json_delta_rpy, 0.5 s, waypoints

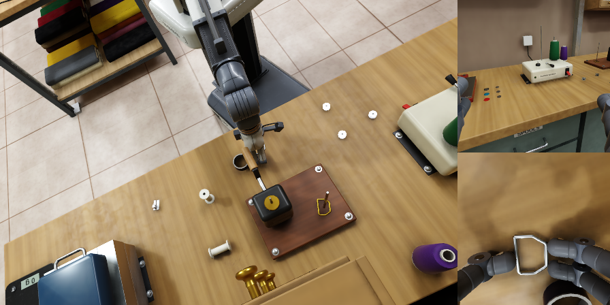R 537 -381 0, 1 0 -100, 84 -54 1, 27, tips 0 -24 129, 12 20 131, -12 20 131. L 463 408 204, 80 -60 -7, -60 -79 -9, 126, tips 0 75 145, 12 -74 147, -12 -74 147. Camera 878 -541 779, -45 10 -88, 62 75 -23

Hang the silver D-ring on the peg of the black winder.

{"right": {"position": {"x": -1.1, "y": 0.8, "z": 5.0}, "rotation": {"roll": 0.0, "pitch": 0.0, "yaw": -0.3}, "grip": 0.09, "thumb": {"thumb_x": 0.0, "thumb_y": 4.0, "thumb_z": -1.0}, "index": {"index_x": 0.0, "index_y": -3.0, "index_z": -1.0}, "middle": {"middle_x": 0.0, "middle_y": -3.0, "middle_z": -1.0}}, "left": {"position": {"x": 0.2, "y": -0.1, "z": 0.0}}}
